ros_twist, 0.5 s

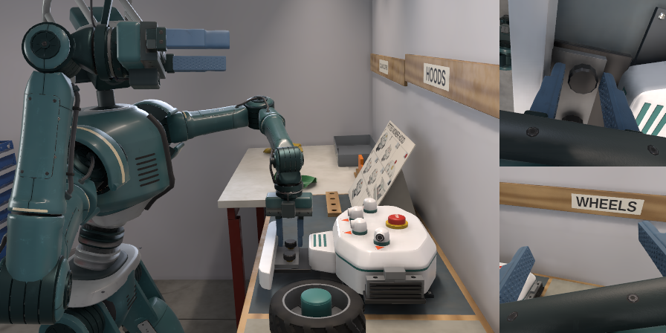R 374 -398 545, 97 22 -7, 23 -94 25, 110. L 422 82 75, -2 0 -100, 100 -2 -2, 37. Base. Camera 499 -1030 550, -14 96 -24, 99 13 -7

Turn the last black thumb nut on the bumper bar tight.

right_twist: {linear: {x: 0.000, y: 0.000, z: 0.000}, angular: {x: 0.00, y: 0.00, z: 0.00}}
right_gripper: {position: 0.110}
left_twist: {linear: {x: 0.000, y: 0.000, z: 0.000}, angular: {x: 0.00, y: 0.00, z: 0.05}}
left_gripper: {position: 0.000}
cmd_vel: {linear: {x: 0.000, y: 0.000}, angular: {z: 0.000}}
